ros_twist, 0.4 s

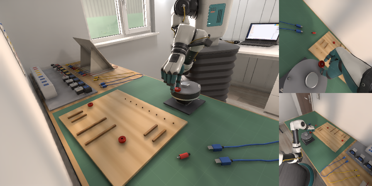R 436 -302 105, 0 0 -100, 79 -61 0, 17, tips 15 24 125, 15 69 126, 7 43 74, -10 40 65, -21 39 60. Base. Camera 975 -434 387, -88 -3 -48, 1 100 -9

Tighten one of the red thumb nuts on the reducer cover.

twist: {linear: {x: -0.002, y: -0.002, z: 0.000}, angular: {x: 0.00, y: -0.01, z: 1.18}}
gripper: {position: 0.017}
thumb: {thumb_x: 0.000, thumb_y: 0.004, thumb_z: 0.000}
index: {index_x: 0.000, index_y: -0.003, index_z: -0.001}
middle: {middle_x: 0.000, middle_y: 0.000, middle_z: 0.000}
ring: {ring_x: 0.000, ring_y: 0.000, ring_z: 0.000}
little: {little_x: 0.000, little_y: 0.000, little_z: 0.000}
cmd_vel: {linear: {x: 0.000, y: 0.000}, angular: {z: 0.000}}
